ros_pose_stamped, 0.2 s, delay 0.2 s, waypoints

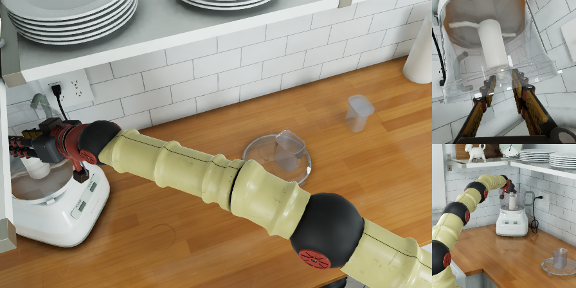R 1124 -32 304, 91 -1 -42, 11 97 21, 34. Camera 478 308 992, 28 -57 -78, -91 -42 -2
pose: {position: {x: 1.1240, y: -0.0317, z: 0.3038}, orientation: {x: 0.102, y: 0.837, z: 0.058, w: 0.534}}
gripper: {position: 0.0338}

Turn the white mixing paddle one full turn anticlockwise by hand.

pose: {position: {x: 1.1245, y: -0.0319, z: 0.3017}, orientation: {x: 0.099, y: 0.839, z: 0.061, w: 0.532}}
